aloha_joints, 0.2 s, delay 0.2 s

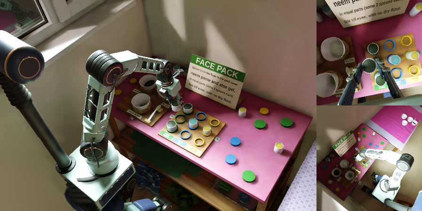R joints 48 17 45 121 -19 36 7, 477 -55 99, 21 0 -98, 3 -100 1, 46. Torso joints 283. Base. Camera -272 -727 1146, 47 51 -72, 62 -77 -13
[0.833, 0.304, 0.786, 2.104, -0.332, 0.627, 0.127, 0.33, 0.283, 0.000, 0.000, 0.000]

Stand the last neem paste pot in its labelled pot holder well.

[0.847, 0.361, 0.726, 2.160, -0.421, 0.533, 0.167, 0.31, 0.283, 0.000, 0.000, 0.000]
